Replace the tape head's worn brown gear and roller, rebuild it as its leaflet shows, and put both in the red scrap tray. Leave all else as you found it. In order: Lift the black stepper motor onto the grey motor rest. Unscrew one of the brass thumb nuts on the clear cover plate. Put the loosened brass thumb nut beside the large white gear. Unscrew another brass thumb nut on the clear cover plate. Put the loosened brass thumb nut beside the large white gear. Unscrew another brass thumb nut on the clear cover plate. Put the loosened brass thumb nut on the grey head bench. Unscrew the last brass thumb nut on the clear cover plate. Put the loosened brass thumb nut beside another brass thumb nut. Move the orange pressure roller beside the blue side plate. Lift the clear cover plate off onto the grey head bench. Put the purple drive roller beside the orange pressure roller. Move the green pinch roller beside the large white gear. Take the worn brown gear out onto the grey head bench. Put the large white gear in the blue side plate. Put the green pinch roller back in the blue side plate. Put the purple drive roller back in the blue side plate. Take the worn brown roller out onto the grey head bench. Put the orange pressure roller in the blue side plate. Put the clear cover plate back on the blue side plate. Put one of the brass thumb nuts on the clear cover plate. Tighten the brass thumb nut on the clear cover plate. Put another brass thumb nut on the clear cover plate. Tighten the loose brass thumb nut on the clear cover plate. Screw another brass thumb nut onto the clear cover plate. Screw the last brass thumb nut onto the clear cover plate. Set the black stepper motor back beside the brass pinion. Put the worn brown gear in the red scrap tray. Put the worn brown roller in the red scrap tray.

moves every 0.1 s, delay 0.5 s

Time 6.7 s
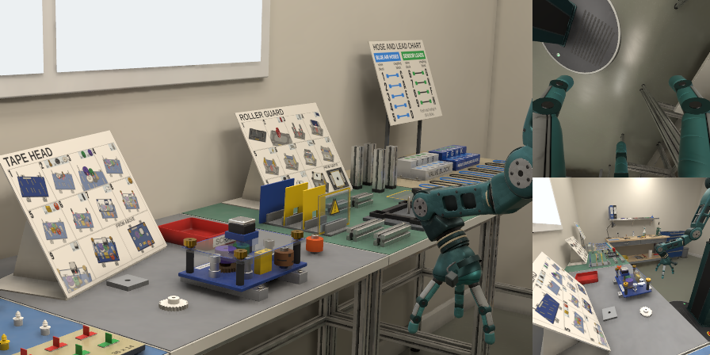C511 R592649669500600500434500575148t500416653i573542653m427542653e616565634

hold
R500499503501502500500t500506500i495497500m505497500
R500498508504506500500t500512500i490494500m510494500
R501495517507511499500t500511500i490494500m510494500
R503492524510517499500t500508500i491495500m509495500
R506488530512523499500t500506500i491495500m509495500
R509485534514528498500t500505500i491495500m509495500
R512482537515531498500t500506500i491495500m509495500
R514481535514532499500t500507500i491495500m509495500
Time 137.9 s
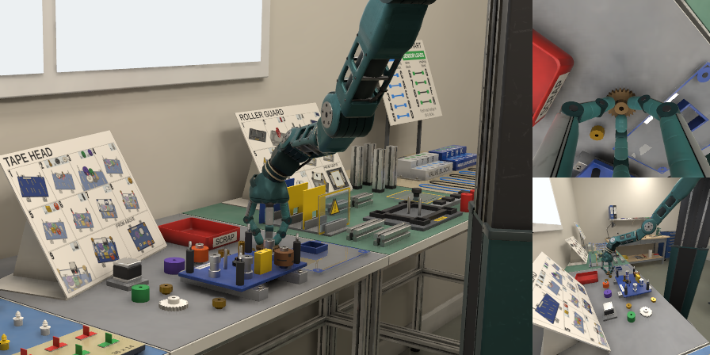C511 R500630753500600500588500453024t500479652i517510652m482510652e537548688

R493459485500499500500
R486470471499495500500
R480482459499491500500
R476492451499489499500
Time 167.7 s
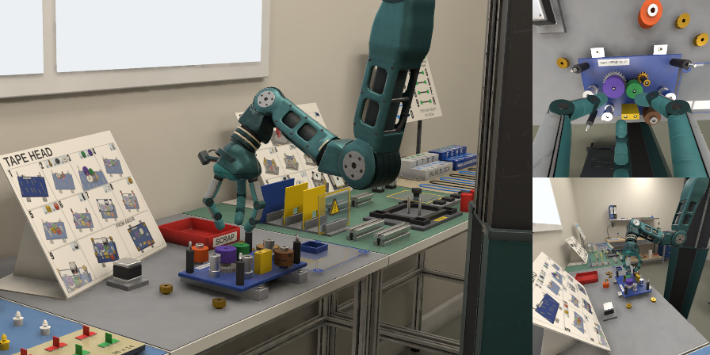C511 R484603687500600500594500534047t500467653i528516652m473516652e544565648

R517501502500518500500
R516500502500518500500
R516501502500519499500
R515502502501519499500
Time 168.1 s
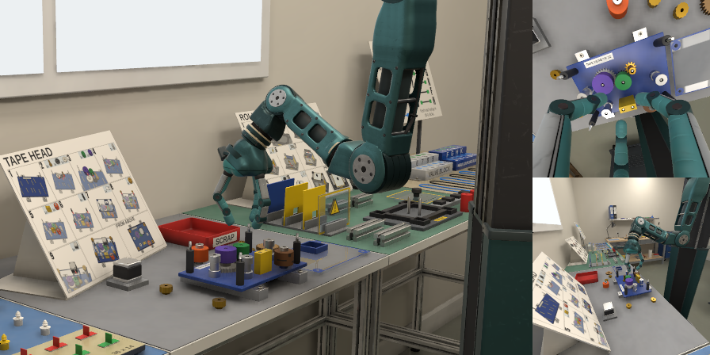C511 R489602688500600500600500508048t500467653i528516652m472516652e549566644

R514503502501518500500
R512505502500518500500
R511506501500517500500
R509506501500515500500
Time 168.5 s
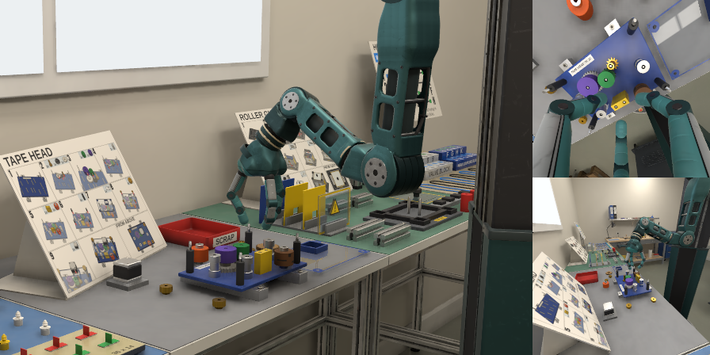C511 R496602690499600500598501481048t500467653i528516652m472516652e554567639

R508507501500512499500
R509515501500507499500
R510522501
R508526501
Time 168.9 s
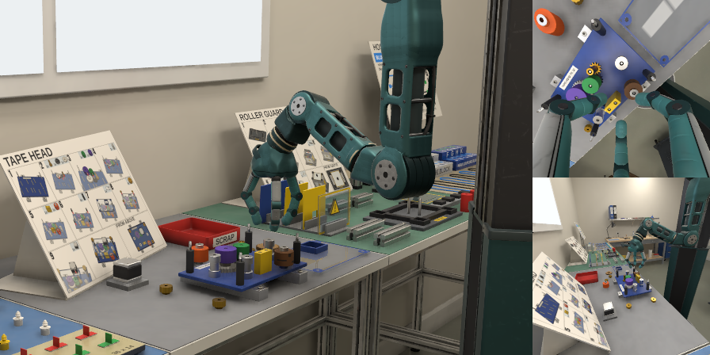C511 R502603691500600500589500455048t500467653i528516652m472516652e558567634

R503524501
R501519500
R500513500
R500507500
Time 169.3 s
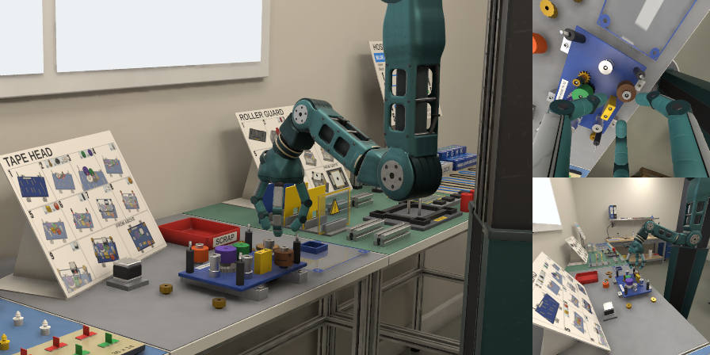C511 R506607691500600500580500440048t500467653i528516652m472516652e560566631

hold
hold
hold
Rt500506500i496497500m505497500
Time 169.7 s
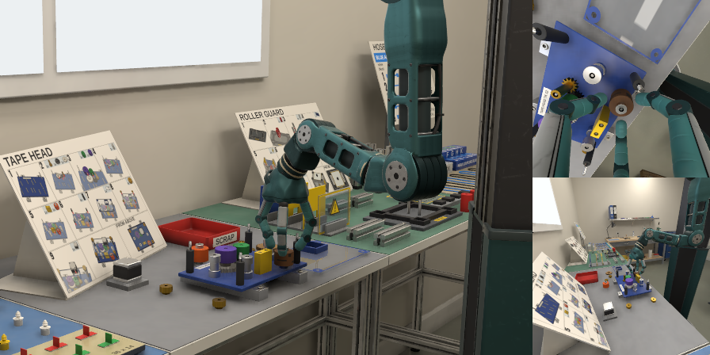C511 R508617692500600500580500440048t500467653i528516652m472516652e561566629

Rt500512500i491495500m510494500
Rt500509500i493496500m507496500
Rt500503498i496498498m504497498
Rt500506496i492495496m510494495
hold
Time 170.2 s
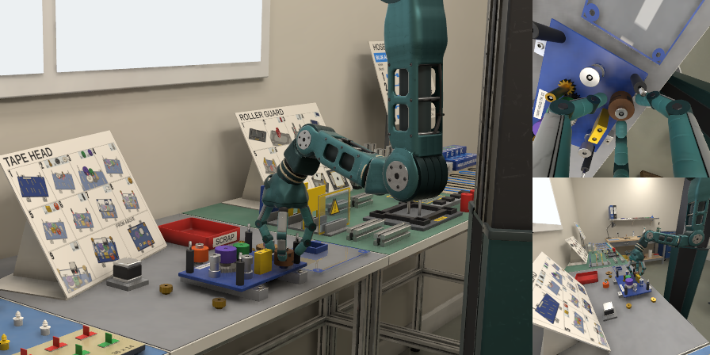C511 R508619692500600500580500440048t500467653i528516652m472516652e561566629

Rm509495496
hold
hold
R500490500
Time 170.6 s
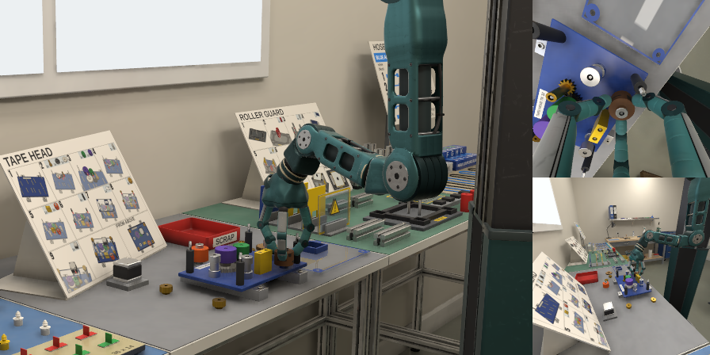C511 R508619692500600500580500440037t500474653i523514653m477513653e562566629

R500480500
R500469500
R499462500
R496458501t500507497i490494496m511493495
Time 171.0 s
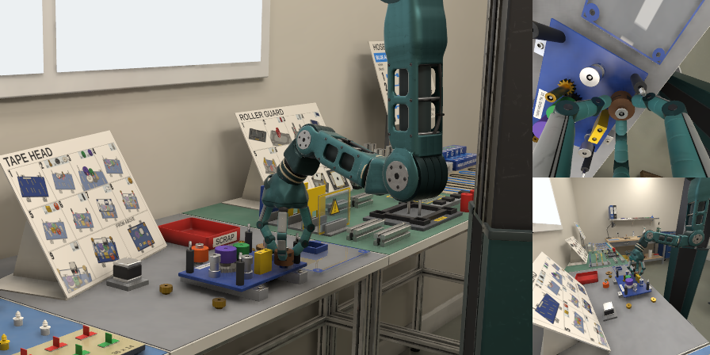C511 R508619692500600500580500440035t500474652i523513652m477513652e562566629

R490460503t500508497i489494495m512493494
R478473508500497500500t500509497i488493495m513492494
R466489512500493500500m512492494
R457505515500491500500t500505498i493496497m508495496
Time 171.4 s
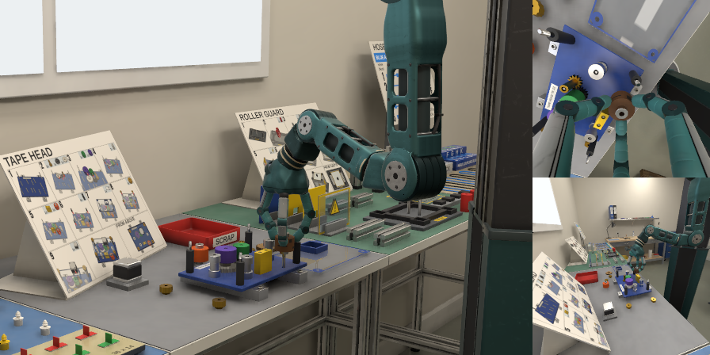C511 R508609692500600500580500440035t500474652i523513652m478513652e561566630

R452515516500491500500t500506498i492495497m509494496
R451519516500491500500t500507497i490494496m510494495
R451519516500491501500t500508497i489494495m512493495
R451519516500491501500t500509497i488493495m512492495
